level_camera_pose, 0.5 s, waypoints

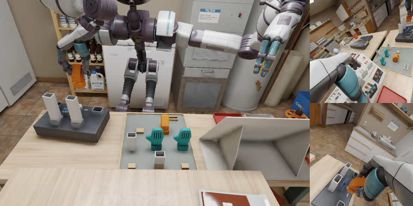R -284 331 649, 1 100 0, -100 1 7, 28, tips 21 33 153, 34 81 155, 9 81 155. L 404 254 622, 0 100 -1, 52 1 85, 119, tips 22 14 152, 30 -130 154, 6 -130 154. Base. Camera 608, 3 59 81, 100 -5 0
R429583412501600500400501507028t500500500i500500500m500500500 L601564406500600499552501585119t500500500i500500500m500500500 B500500500

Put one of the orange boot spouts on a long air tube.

R407580398500600500401500511013t502521494i498489497m499489496
